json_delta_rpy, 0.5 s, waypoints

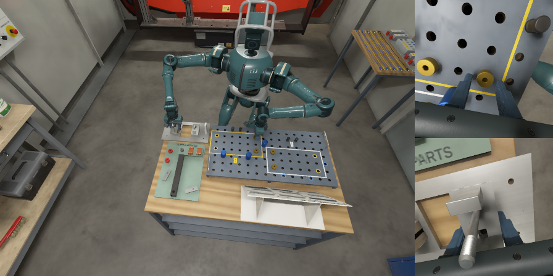R 517 -294 854, 1 0 -100, 38 -93 0, 45. L 350 215 888, 0 0 -100, -93 -38 0, 40. Base. Camera 1129 314 1915, -49 -29 -82, -48 88 -3

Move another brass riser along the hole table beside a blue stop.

{"right": {"position": {"x": -0.3, "y": 0.4, "z": 2.0}, "rotation": {"roll": -0.2, "pitch": 0.3, "yaw": 0.1}, "grip": 0.32}, "left": {"position": {"x": 64.2, "y": 73.7, "z": 45.4}, "rotation": {"roll": 0.0, "pitch": 0.0, "yaw": 0.1}, "grip": 0.39}, "base": {"forward": 0.0, "left": 0.1, "turn_left": 0.0}}
